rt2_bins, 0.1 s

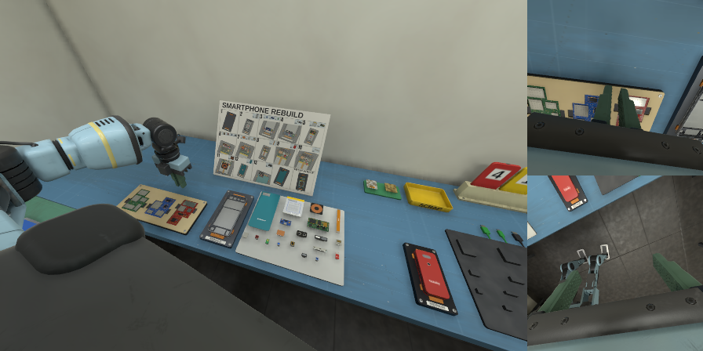R 335 -383 1142, 0 0 -100, 0 -100 0, 110. L 438 536 887, 0 0 -100, 10 -99 0, 12. Base. Head 29 43. Camera 154 41 1380, 64 35 -68, 48 -88 0

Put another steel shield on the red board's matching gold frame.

0 128 128 128 128 128 128 0 128 128 128 128 128 128 228 129 116 125 128 128
